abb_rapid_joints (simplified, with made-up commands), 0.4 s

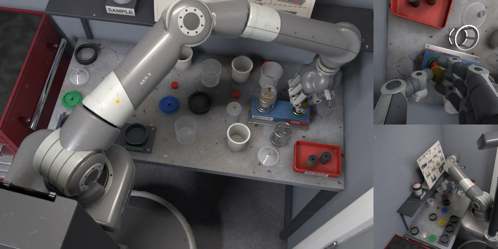R joints 23 70 -57 66 30 89 150, 500 -522 125, -2 5 -100, -29 95 6, 17, tips 0 -17 175, 30 8 175, 0 23 179, -30 9 175. Torso joints 856. Base. Camera -182 -330 1199, 43 12 -90, 24 -97 -1
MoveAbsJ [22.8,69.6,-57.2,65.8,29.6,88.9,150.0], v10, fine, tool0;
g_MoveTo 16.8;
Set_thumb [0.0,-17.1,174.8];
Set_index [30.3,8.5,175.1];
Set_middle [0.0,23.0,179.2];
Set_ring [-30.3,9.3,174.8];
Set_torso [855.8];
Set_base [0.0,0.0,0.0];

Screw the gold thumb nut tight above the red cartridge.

MoveAbsJ [20.1,73.1,-64.6,67.5,37.3,92.6,171.9], v80, fine, tool0;
g_MoveTo 2.5;
Set_thumb [0.0,-5.5,169.3];
Set_index [30.3,8.4,175.2];
Set_middle [0.0,4.5,172.4];
Set_ring [-30.3,8.3,174.8];
Set_torso [856.7];
Set_base [0.2,0.0,0.0];
